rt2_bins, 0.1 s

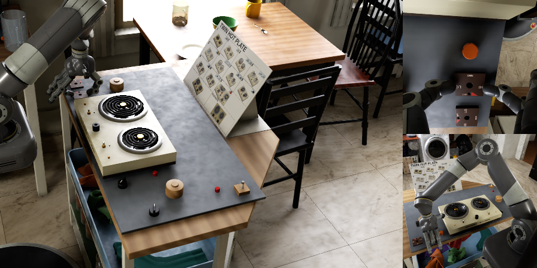R 417 364 880, -5 0 -100, -100 6 5, 47, tips 0 -37 161, 30 117 164, 0 33 160, -30 114 166. Base. Camera -41 -1405 2050, 40 70 -59, 89 -45 8

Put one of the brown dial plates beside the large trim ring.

0 128 128 128 128 128 128 202 128 128 128 128 128 128 128 128 128 128 126 129 128 128 128
